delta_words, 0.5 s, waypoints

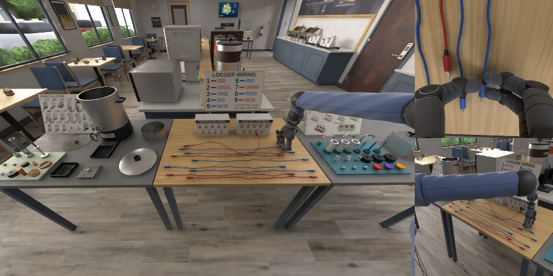R 516 697 728, 3 100 1, -1 -1 100, 3, tips 0 -15 159, 15 9 160, -15 12 160. Base. Camera 711, 0 64 77, 100 1 0

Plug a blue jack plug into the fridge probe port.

R left 45 up 60 away 6 ccw 27 tipright 1 close 3t500507496i500495497m500493497 B500500500
